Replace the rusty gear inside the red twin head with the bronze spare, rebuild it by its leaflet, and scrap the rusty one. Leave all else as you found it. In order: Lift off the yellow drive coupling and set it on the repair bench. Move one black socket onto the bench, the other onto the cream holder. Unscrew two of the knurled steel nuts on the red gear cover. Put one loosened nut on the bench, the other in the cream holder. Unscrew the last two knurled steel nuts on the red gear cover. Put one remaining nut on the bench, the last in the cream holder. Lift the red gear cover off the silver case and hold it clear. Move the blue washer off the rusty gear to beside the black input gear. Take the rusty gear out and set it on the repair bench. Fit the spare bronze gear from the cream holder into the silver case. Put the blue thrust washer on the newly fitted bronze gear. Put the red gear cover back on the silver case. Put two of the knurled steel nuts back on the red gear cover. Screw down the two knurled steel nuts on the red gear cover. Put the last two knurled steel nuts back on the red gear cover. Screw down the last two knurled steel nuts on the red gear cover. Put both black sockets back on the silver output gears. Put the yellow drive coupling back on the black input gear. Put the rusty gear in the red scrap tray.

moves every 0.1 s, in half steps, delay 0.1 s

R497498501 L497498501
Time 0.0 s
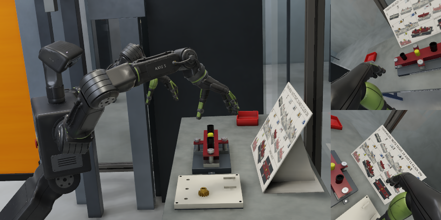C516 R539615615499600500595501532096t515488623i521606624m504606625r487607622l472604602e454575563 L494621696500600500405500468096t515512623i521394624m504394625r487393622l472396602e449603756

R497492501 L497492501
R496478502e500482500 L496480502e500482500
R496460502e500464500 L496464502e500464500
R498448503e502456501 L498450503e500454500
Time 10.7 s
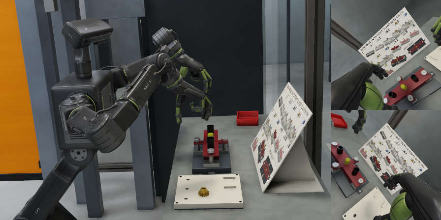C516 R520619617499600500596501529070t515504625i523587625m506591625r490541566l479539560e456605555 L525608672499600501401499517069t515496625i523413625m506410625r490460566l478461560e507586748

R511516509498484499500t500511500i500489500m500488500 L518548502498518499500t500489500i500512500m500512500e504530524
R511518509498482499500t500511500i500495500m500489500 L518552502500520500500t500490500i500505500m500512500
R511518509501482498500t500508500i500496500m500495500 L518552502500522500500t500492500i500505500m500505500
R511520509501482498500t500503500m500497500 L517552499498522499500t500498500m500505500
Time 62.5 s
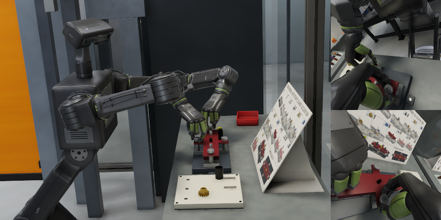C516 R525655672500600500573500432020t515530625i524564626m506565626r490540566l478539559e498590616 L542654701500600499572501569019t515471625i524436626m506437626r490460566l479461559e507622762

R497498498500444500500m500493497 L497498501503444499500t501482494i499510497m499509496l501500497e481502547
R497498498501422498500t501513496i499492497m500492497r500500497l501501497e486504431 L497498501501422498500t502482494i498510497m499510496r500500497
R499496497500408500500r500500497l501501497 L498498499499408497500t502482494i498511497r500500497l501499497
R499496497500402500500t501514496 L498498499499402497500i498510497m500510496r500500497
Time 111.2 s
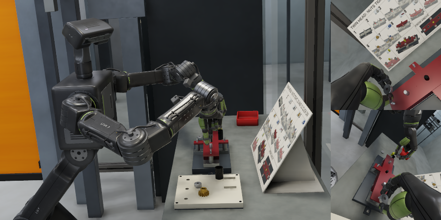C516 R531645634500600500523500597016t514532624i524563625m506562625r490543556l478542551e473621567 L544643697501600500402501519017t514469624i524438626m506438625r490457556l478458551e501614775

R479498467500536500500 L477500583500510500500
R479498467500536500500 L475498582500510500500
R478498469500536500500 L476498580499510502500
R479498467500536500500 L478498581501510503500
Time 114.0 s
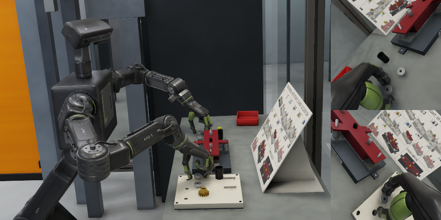C516 R521669616499600500597501526034t515522624i524571625m506571625r490540562l478540556e446625552 L533672741500600500409500542033t515477624i524429626m506429625r490459562l478460555e460618809

Rm501500501r500500502l500500502 Lr500500502l500500502
Rr500500502l501500501
Rl501500501 Lr500501502
Li500501500l500499501
R498498499l500499501 L498498499
R498498496
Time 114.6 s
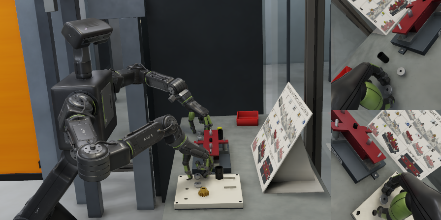C516 R521669616499600500597501526033t515523624i524571625m507571626r490541566l479540559e446625552 L533672741500600500409500542033t515477624i524429626m507429625r490460566l479461559e460618809

L498498499
hold
hold
R498494499500502500500 L498478499500502500500
R498488499 L498456499501504498500
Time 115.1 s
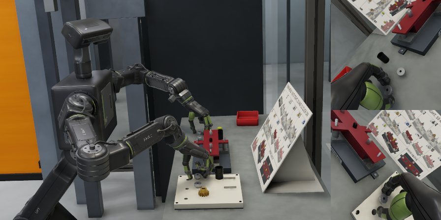C516 R521669616499600500597501526033t515523624i524571625m507571626r490541566l478539560e446625552 L533672741500600500409500542033t515477624i524429626m507429625r490460566l479461559e461618809

R497482501500504500500 L497432501501504498500
R497478501 L498416499500506500500
R497474501499504497500 L499404490500508500500
R499472502501504498500 L501408477500508500500t500507501i500493500m500494501
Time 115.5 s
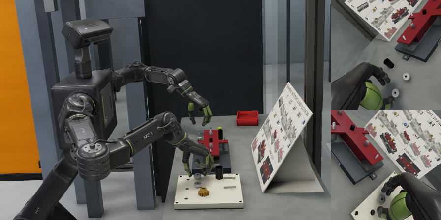C516 R521666616499600500597501524033t515523624i524571625m507571626r490541566l478539560e447624552 L533659741501600500411501545033t515477624i524430626m507429625r490460566l479461559e460615810

R498470499500506500500 L503434447500508500500t500519501i500481500m500482501
R498466499500506500500 L506464418500506500500t500528500i500472500m500472500e575496463
R498462499500506500500 L508486400500506500500
R498460499500506500500 L507494397500508500500
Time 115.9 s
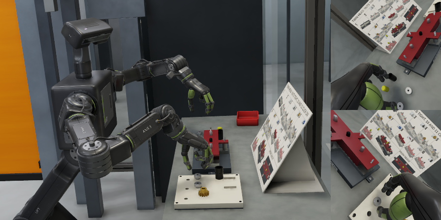C516 R521659616500600500598500520033t515523624i524571625m507571626r490541566l478539560e448622552 L533644730500600500414501551068t514494625i524411626m507412626r490460566l479461559e471614805

R498460499500508500500 L506498399500508500500
R501460498500508500500 L506498399500506500500
R502464497500506500500e512484503 L505498398500506500500
R506468494500506500500i500501500e509484501 L506498399499506497500e565496423
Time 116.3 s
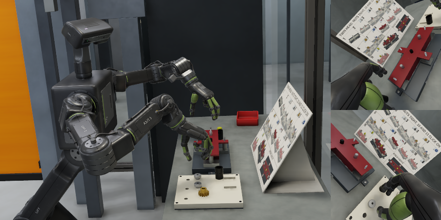C516 R521650615500600500599500514033t515523624i524571625m507571626r490541566l478539560e451619553 L536644704500600500417500556091t515506624i524400626m507400625r490460566l479461559e494615786

R508476491500506500500 L506498399499506497500e557494420
R509480489500506500500 L505498401498508499500e551496414
R509486489 L505500408500508500500e541500422
R510492492498504499500 L505500420498506499500e532502430
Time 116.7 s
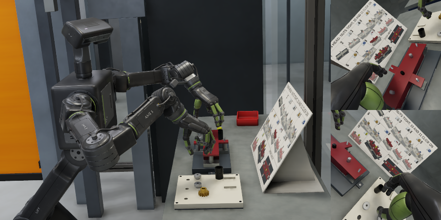C516 R523646613500600500600500510034t515523624i524572625m507571626r490541566l478539560e452617553 L537644684500600500420500559091t515506624i524400626m507400625r490460566l479461559e503614772

R509494494 L502506442498504499500e520502451
R505496496 L502514468
L499508487
hold
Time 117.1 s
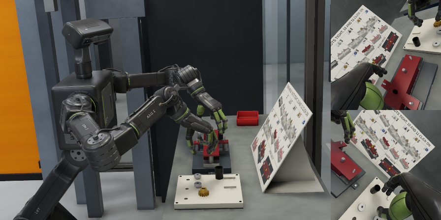C516 R525645611500600500600500508034t515523624i524572625m507571626r490541566l478539560e452618554 L538646670500600501422500562091t515506624i524400626m507400625r490460566l479461559e508614760

hold
hold
hold
hold
L498498503
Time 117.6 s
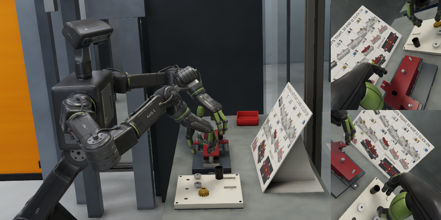C516 R525645611500600500600500508034t515523624i524572625m507571626r490541566l478539560e452617554 L538646670500600500422500562091t515506624i524400626m507400625r490460566l479461559e508615760

R498498503 L499498504
hold
hold
hold
R498496503 L498514503
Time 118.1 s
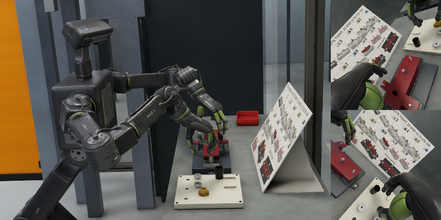C516 R525645611500600500600500508034t515523624i524572625m507571626r490541566l478539560e453617554 L539646670500600500422500562091t515506624i524400626m507400625r490460566l479461559e508615760

L498532503
L498546503
L499552504
L499548504
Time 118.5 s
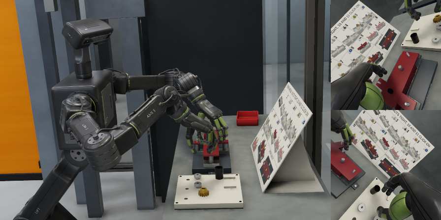C516 R525645611500600500600500508034t515523624i524572625m507571626r490541566l478539560e453617554 L539654670500600500421500562091t515506624i524400626m507400625r490460566l479461559e507618761

L498534503
L498524503
L498518503
hold
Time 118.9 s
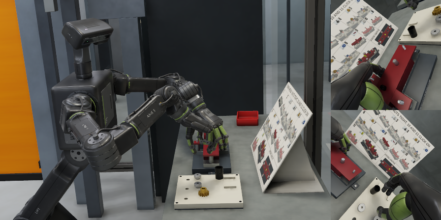C516 R525645611500600500600500508034t515523624i524572625m507571626r490541566l478539560e453617554 L539662671500600500421500562091t515506624i524400626m507400625r490460566l479461559e506623762

hold
L497498501t500493500i500505500m500506500
Lt500487500i500511500m500513500
Li500511500m500513500
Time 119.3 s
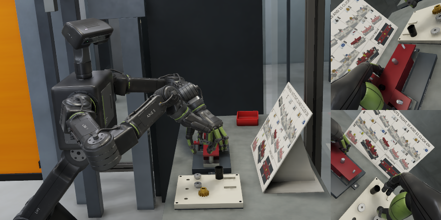C516 R525645611500600500600500508034t515523624i524572625m507571626r490541566l478539560e453617554 L539663671500600500421500562084t515502624i524403626m507403625r490460566l479461559e506624762

Lt500489500i500495500m500512500
Lt501500500m500512500
Lt500498500i500501500m500501500
Lt500486500i499516501m499501500r500500498l500500499
